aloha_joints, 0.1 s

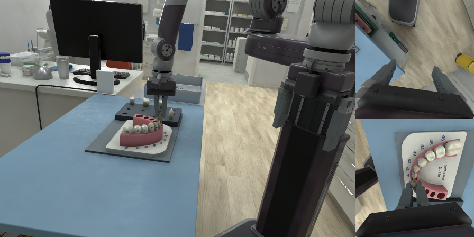R joints 10 54 26 86 0 14 112, 442 -256 110, -1 0 -100, 85 -52 -1, 14. L joints 7 25 30 101 0 24 -7, 419 230 250, 0 0 -100, 0 100 0, 94. Torso joints 928. Base. Camera 873 443 439, -54 -75 -39, -82 56 8
[0.115, 0.435, 0.529, 1.759, 0.001, 0.419, -0.116, 1.00, 0.173, 0.938, 0.456, 1.508, -0.005, 0.249, 1.954, 0.15, 0.928, 0.000, 0.000, 0.000]

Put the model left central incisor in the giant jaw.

[0.115, 0.434, 0.529, 1.759, 0.001, 0.419, -0.116, 1.00, 0.172, 0.986, 0.464, 1.475, -0.010, 0.218, 1.960, 0.00, 0.928, 0.000, 0.000, 0.000]
